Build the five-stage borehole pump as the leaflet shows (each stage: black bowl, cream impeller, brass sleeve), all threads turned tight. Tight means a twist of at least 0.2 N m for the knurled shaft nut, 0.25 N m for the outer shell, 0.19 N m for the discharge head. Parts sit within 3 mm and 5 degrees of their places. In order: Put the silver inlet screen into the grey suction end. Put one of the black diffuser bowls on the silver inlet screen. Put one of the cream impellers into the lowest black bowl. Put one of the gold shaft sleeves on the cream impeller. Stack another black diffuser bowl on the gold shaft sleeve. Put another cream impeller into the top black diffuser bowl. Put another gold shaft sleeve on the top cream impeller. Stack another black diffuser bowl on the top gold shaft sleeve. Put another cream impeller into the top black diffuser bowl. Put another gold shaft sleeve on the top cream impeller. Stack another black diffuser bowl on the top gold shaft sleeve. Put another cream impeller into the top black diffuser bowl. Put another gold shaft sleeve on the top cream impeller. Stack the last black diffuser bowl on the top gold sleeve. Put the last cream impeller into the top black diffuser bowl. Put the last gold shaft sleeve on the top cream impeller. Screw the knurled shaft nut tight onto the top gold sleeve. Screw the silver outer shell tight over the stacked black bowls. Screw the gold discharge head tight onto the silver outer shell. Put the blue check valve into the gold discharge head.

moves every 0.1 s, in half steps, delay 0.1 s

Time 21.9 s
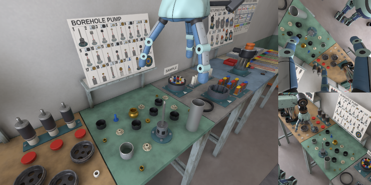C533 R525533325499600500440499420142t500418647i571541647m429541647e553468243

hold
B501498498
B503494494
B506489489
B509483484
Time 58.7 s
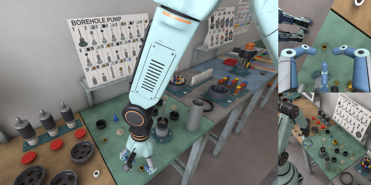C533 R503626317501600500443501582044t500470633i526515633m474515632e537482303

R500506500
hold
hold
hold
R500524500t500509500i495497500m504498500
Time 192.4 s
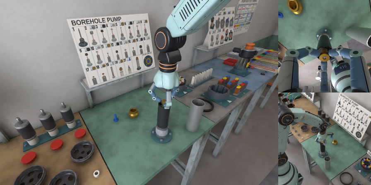C533 R527589359501600500592499462027t500478632i518510633m480510633e563471301

R500500500500402500500t500500501m500501500
R500500500500396500500i501501500
R500500500500398500500t500500501
R500500500500396500500
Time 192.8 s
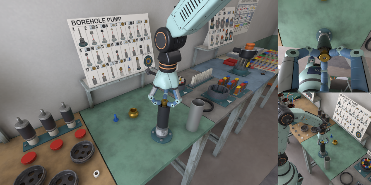C533 R527589359500600500593500536028t500478632i519511633m480511633e563471301

R500500500500398498500
R500500500500398498500
R500500500498396500500
R502500500498398500500
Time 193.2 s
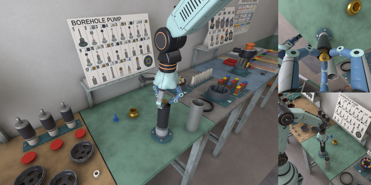C533 R527589359500600501541499591029t500478633i520511633m480511633e563471301

R502500500500396500500
R500500500500398500500
R498500500500400500500
R500500500500398500500
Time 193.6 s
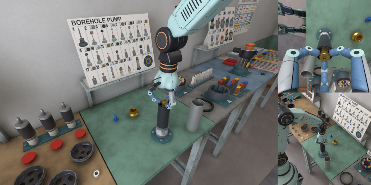C533 R527589359499600500464499593029t500478633i520511633m480511633e563471301

R500500500500398498500
R500500500500400498500
R500500500500398500500
R500500500500398500500
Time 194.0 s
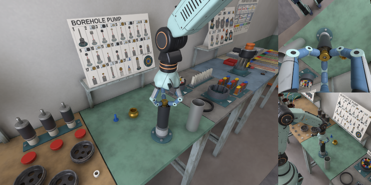C533 R527589359499600500409499541029t500478633i520511633m480511633e563471301

R500500500500398498500
R500500500500400498500
R500500500498398500500
R500500500498398500500
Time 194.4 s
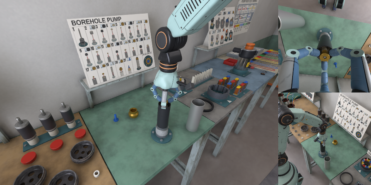C533 R527589359499600500406499465029t500478633i520511633m480511633e563471301

R500500500500396500500
R500500500500398500500
R500500500500398500500
R500500500500398500500
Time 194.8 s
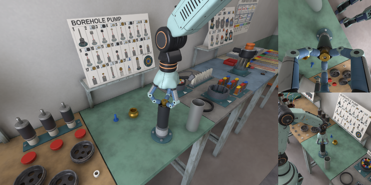C533 R527589358500600499468499405029t500478633i520511633m480511633e563471301

R500500500500398500500
R500500500500406500500
R500500500500440500500
hold
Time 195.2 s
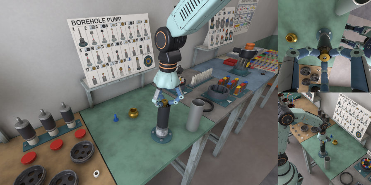C533 R527589358500600499532499405029t500478633i520511633m480511633e563471301

hold
hold
R500500500502502500500t500505500i495498500m505498500
R500500500502506500500
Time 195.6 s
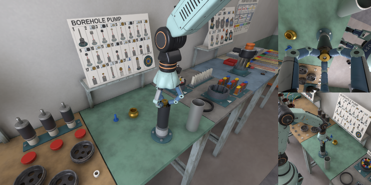C533 R527589359500600499532499405028t500478633i520511633m480511633e563471301

R500500500500514500500t500505500i495498500m505498500
R500500500498526500500t500499499i499499499m501499499
R500500500500540500500t500502497i495497496m505497496
R500502500500556500500t500505496i490495493m509494493
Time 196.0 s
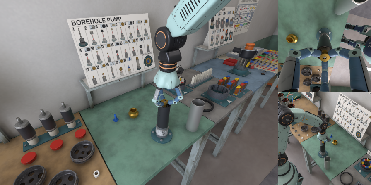C533 R527589358500600499518499402022t500481633i517509633m483510634e563471301

R500500502500578500500t500508496i488495492m511493492
R500498502500594500500t500506497i490496494m509493494
R500498502500602500500t500506497i489495494m510493493
R500498502500600500500
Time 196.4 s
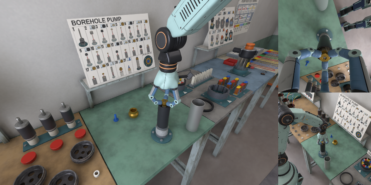C533 R527589358500600499448499415020t500483632i516509632m485510632e563471301

R500500502502600500500m510492493
R500500502502600500500
R500498502500604500500
R500498502500604502500
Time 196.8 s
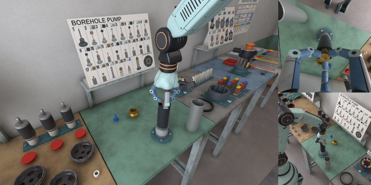C533 R527589358500600500406500466019t500483632i516509632m485510632e563471301

R500500502500602502500
R500500500500604500500
R500500502500602500500
R500498502500602500500
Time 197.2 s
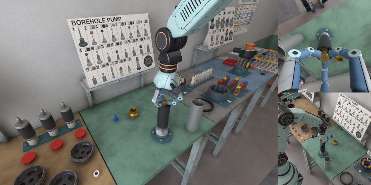C533 R527589358500600500409500543019t500482632i516508632m485509632e563471301

R500498500500604502500
R500500500500604502500
R502500500500600500500
R500500500500602500500
